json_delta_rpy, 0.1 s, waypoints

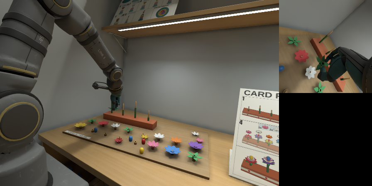R 507 136 113, 0 0 -100, 88 47 0, 11, tips 14 21 91, 15 54 92, 6 37 57. Base. Camera -11 -340 314, 83 54 -16, 55 -83 5

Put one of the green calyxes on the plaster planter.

{"arm": {"position": {"x": 73.9, "y": 19.3, "z": 28.9}, "rotation": {"roll": 0.0, "pitch": 0.1, "yaw": -13.4}, "grip": 0.10, "thumb": {"thumb_x": 0.0, "thumb_y": 1.6, "thumb_z": -1.2}, "index": {"index_x": 0.0, "index_y": -3.1, "index_z": -1.3}, "middle": {"middle_x": 0.0, "middle_y": 0.0, "middle_z": -0.1}}, "base": {"forward": 1.0, "left": 0.2, "turn_left": 0.0}}
